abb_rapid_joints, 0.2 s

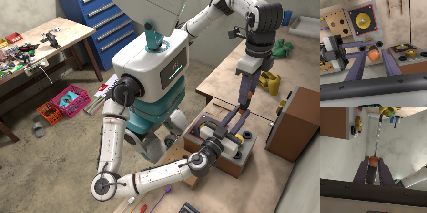R joints 42 58 -47 113 -26 36 -82, 448 -47 287, 17 98 8, -99 17 0, 26. L joints 135 -5 -111 56 -40 98 46, 450 -41 361, 0 0 -100, 17 99 0, 46. Torso joints 269. Base. Camera 533 -577 853, -46 52 -72, 82 55 -12
T_ROB_R: MoveAbsJ [41.9,57.8,-47.4,113.2,-25.9,35.6,-81.8], vmax, fine, tool0;
T_ROB_R: g_MoveTo 26.3;
T_ROB_L: MoveAbsJ [134.9,-5.0,-111.1,56.2,-40.4,97.6,46.0], vmax, fine, tool0;
T_ROB_L: g_MoveTo 46.3;
Set_torso [269.0];
Set_base [0.0,0.0,0.0];

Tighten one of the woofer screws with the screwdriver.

T_ROB_R: MoveAbsJ [41.9,57.8,-47.3,113.2,-25.8,35.6,-81.8], vmax, fine, tool0;
T_ROB_R: g_MoveTo 11.7;
T_ROB_L: MoveAbsJ [133.7,-3.5,-111.6,61.4,-41.4,93.5,47.8], vmax, fine, tool0;
